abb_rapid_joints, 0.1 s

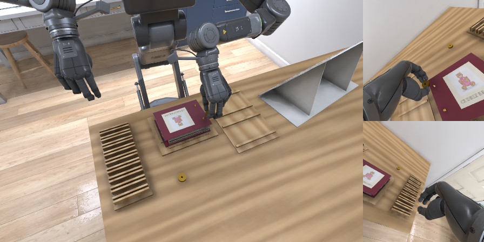R joints 95 75 -95 129 -121 67 -120, 422 -289 197, 0 0 -100, 100 1 0, 10, tips 15 34 124, 24 59 125, 7 59 125, -10 40 66, -22 39 60. L joints 65 22 -79 101 28 -88 80, 501 31 84, 2 0 -100, -100 -9 -2, 17, tips 15 -31 124, 24 -62 125, 7 -63 125, -10 -40 59, -21 -37 56. Torso joints 324. Base. Camera 863 -180 556, -59 19 -79, 31 95 0
T_ROB_R: MoveAbsJ [94.8,75.2,-94.7,128.6,-121.3,67.3,-120.5], vmax, fine, tool0;
T_ROB_R: g_MoveTo 10.1;
T_ROB_R: Set_thumb [15.3,34.2,124.4];
T_ROB_R: Set_index [24.2,59.1,125.4];
T_ROB_R: Set_middle [6.8,59.4,125.2];
T_ROB_R: Set_ring [-10.0,40.3,66.2];
T_ROB_R: Set_little [-21.7,39.3,59.6];
T_ROB_L: MoveAbsJ [64.9,21.7,-79.5,100.8,28.4,-88.0,80.0], vmax, fine, tool0;
T_ROB_L: g_MoveTo 16.9;
T_ROB_L: Set_thumb [15.1,-30.6,123.8];
T_ROB_L: Set_index [23.5,-61.8,124.7];
T_ROB_L: Set_middle [6.5,-63.1,125.0];
T_ROB_L: Set_ring [-9.7,-39.8,58.8];
T_ROB_L: Set_little [-21.0,-37.2,55.5];
Set_torso [324.1];
Set_base [0.0,0.0,0.0];

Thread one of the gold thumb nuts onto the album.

T_ROB_R: MoveAbsJ [94.8,75.0,-94.8,128.2,-121.3,67.2,-120.5], vmax, fine, tool0;
T_ROB_R: g_MoveTo 9.8;
T_ROB_R: Set_thumb [15.9,34.5,124.5];
T_ROB_R: Set_middle [7.1,60.0,125.0];
T_ROB_R: Set_ring [-10.0,39.9,66.0];
T_ROB_R: Set_little [-21.3,38.5,58.8];
T_ROB_L: MoveAbsJ [64.9,21.7,-79.4,100.4,28.5,-87.8,79.8], vmax, fine, tool0;
T_ROB_L: g_MoveTo 2.4;
T_ROB_L: Set_thumb [15.1,-38.6,121.8];
T_ROB_L: Set_index [22.9,-59.5,123.5];
T_ROB_L: Set_middle [6.3,-57.3,122.8];
T_ROB_L: Set_ring [-9.9,-40.0,58.8];
T_ROB_L: Set_little [-20.4,-37.2,55.8];
Set_base [-0.8,0.0,0.0];
